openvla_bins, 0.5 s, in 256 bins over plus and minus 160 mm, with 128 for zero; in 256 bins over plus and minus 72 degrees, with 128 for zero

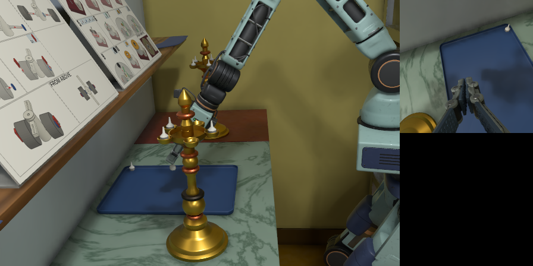R -77 67 1205, -50 77 39, 16 -36 92, 1. Base. Camera 630, -7 -93 -36

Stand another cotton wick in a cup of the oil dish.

84 69 74 130 148 136 1 128 128 128
